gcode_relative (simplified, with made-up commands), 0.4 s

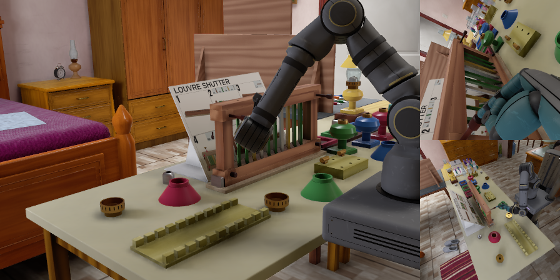R 484 11 208, 90 -41 14, -30 -83 -48, 0, tips 18 37 68, 15 39 104, 5 36 62. Base. Camera -262 1008 479, 64 -72 -25, -75 -66 -3

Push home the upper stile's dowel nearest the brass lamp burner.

G91 G1 X13.4 Y1.3 Z1.3
M100 (base) -0.4 0.0 0.0
